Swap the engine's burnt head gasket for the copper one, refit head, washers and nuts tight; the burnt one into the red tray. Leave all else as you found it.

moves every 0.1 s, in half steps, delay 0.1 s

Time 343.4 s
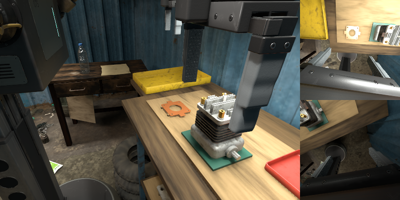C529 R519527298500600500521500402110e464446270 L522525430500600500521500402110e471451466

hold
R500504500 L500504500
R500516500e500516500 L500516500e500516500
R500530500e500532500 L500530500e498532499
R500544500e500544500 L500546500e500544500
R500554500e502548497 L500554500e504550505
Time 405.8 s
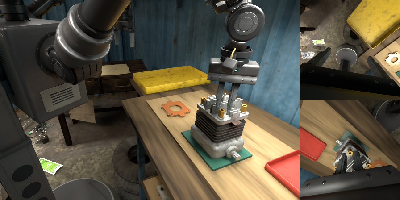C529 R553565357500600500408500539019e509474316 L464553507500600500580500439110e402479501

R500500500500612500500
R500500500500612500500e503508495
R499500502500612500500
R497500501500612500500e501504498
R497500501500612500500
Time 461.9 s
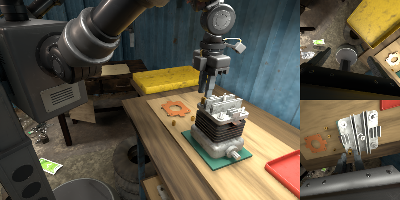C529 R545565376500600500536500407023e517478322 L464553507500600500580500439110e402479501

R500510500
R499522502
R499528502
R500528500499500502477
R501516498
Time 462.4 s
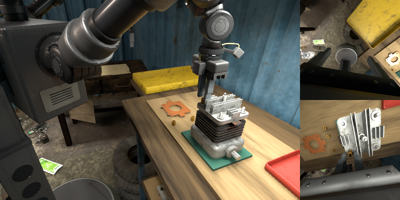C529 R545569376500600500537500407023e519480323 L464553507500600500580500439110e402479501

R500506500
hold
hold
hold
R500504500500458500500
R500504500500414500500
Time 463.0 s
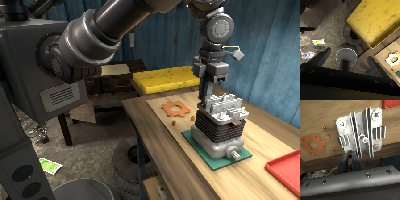C529 R545570376500600499537500407013e520481323 L464553507500600500579500439110e402479501

R500504500500390500500
R500504500500388500500
R500504500500388500500
R500504500500390500500
R500504500500390500500
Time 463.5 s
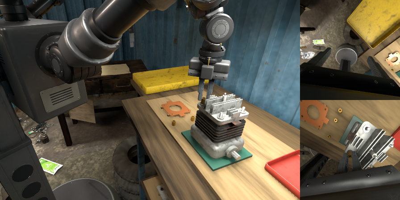C529 R545570376500600500595500469013e519479323 L464553507500600500580500439110e402479501

R500504500500390500500
R500504500500390500500
R500504500500388500500e496488507
R500504500500388500500
R500504500499388502500
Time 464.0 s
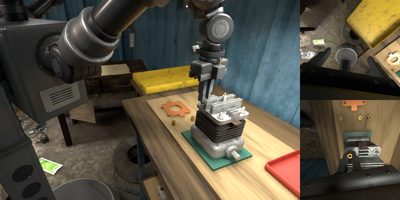C529 R545570376500600500579500561013e518477324 L464553507500600500580500439110e402479501

R500504500499388502500
R500504500500388500500
R500504500500390500500
R500504500500390500500
R500504500500390500500
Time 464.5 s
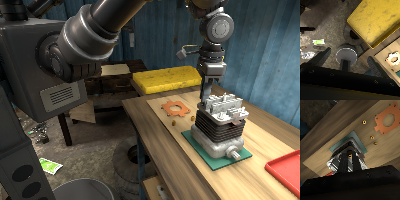C529 R545570376500600500492500600013e517475326 L464553507500600500580500439110e402479501

R500504500500388500500
R500504500500388500500
R500504500500390500500
R500504500500390500500
R500504500500388500500e494490510
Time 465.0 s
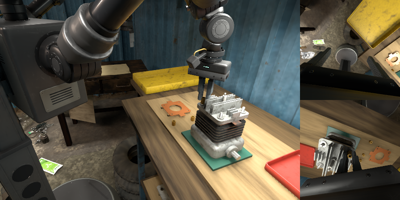C529 R545570376500600500413500550013e516474326 L464553507500600500580500439110e402479501

R500504500500388500500
R500504500500388500500
R500504500500388500500
R500504500500396500510
R500504500500432500506
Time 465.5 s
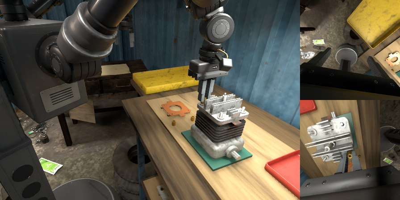C529 R545570376500600500411500455013e515471328 L464553507500600500580500439110e402479501

hold
hold
R500496500
R497478501
R499464502500506500500
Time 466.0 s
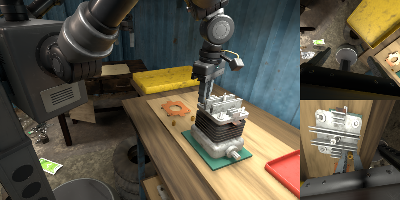C529 R545570376500600500428500431019e514471329 L464553507500600500580500439110e402479501

R500470500500544500500
R500488500500586500500
R500500500500608500500
R500502500500612500500
R500500500500612500500
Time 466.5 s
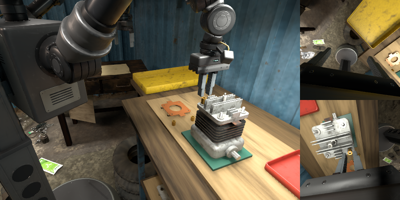C529 R545565376500600500403500474019e512470328 L464553507500600500580500439110e402479501

R498498499500614500500
R499498502500612500500
R500500500500612500500
R500502500500614500500
R500500500500612500500
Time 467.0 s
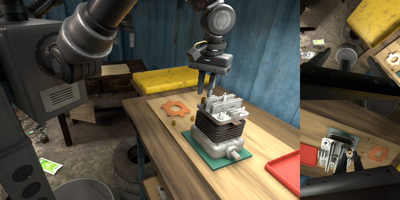C529 R545565376500600500426500568019e514472326 L464553507500600500580500439110e402479501

R500500500500612500500e503502499
R498500499500612500500
R498500499500614500500
R499500502500612500500
R500500500500614500500
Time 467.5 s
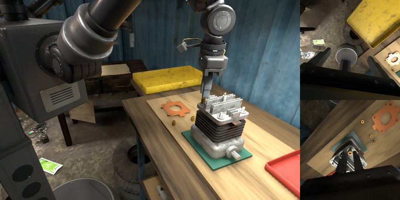C529 R545565376500600500518500598019e515474325 L464553507500600500580500439110e402479501

R500500500500612500500
R500498500500612500500
R500500500500612500500
R500500500500612500500
R500500500500612500500
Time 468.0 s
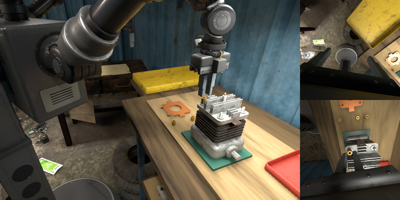C529 R545565376500600500593500537019e516476324 L464553507500600500580500439110e402479501

R500500500500614500500
R497500501500612500500
R497500501500614500500
R500500500500614500500
R500500500502614501500
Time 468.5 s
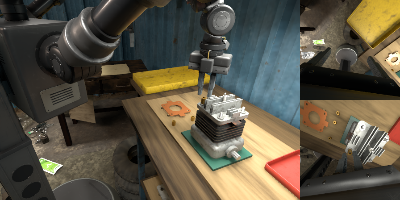C529 R545565376500600500581499442019e518478323 L464553507500600500580500439110e402479501

R500502500502606501500
R498518499500568500500
R498534499
R500528500500504500500
R502512501
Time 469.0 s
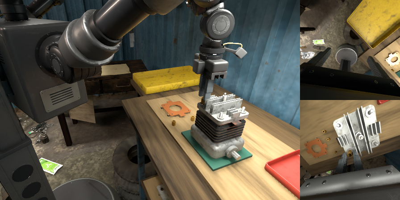C529 R545569376500600500524500403019e520482322 L464553507500600500580500439110e402479501

hold
R497498501500500500481
hold
hold
hold
